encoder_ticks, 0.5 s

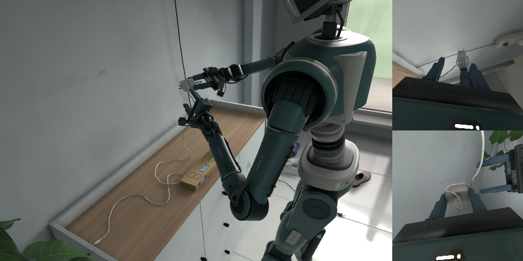R joints 60 48 -74 109 -165 -1 -143, 525 -22 393, 52 86 0, -82 49 -29, 50. L joints 9 28 -33 118 -40 -8 -45, 495 60 361, 79 -56 25, -41 -19 89, 60. Torso joints 485. Base. Camera -104 895 809, 49 -71 -50, -84 -53 -8
2728,2593,1203,3286,172,2039,421,50,2150,2371,1668,3391,1594,1956,1532,60,485,0,0,2048

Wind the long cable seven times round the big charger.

2727,2592,1205,3286,172,2038,421,40,2363,2556,1346,3457,1541,1693,1110,60,485,0,0,2048
